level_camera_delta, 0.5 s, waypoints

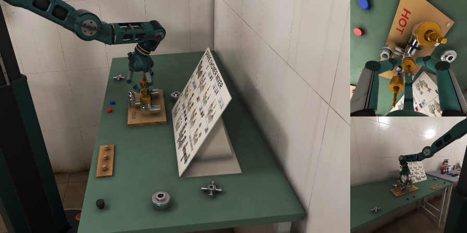R -151 602 1272, 5 100 1, 100 -5 3, 38, tips 0 -27 152, 24 14 153, -24 14 152. Base. Camera 1544, -2 50 87, 100 5 0

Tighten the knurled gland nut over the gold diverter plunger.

R499500501499366500499t500500500i499500499m501500500 B500500500
